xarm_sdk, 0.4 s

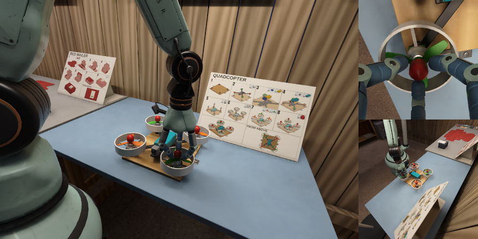R 231 -207 94, 1 -1 -100, 74 -67 1, 30, tips 0 -23 147, 20 12 146, -20 12 146. Base. Camera -148 -355 406, 83 33 -45, 40 -91 7
arm.set_servo_cartesian([231.4, -206.7, 93.6, 179.4, 0.0, 48.0])
arm.set_gripper_position(178)
arm.move_thumb(0.0, -22.6, 146.8)
arm.move_index(19.6, 11.6, 146.3)
arm.move_middle(-20.0, 11.8, 146.4)
base.move(0.0, 0.0, 0.0)

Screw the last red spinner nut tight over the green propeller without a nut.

arm.set_servo_cartesian([231.3, -206.8, 93.4, 179.4, 0.1, 47.8])
arm.set_gripper_position(111)
arm.move_thumb(0.0, -15.2, 146.9)
arm.move_index(15.6, 9.6, 146.3)
arm.move_middle(-16.0, 9.8, 146.4)
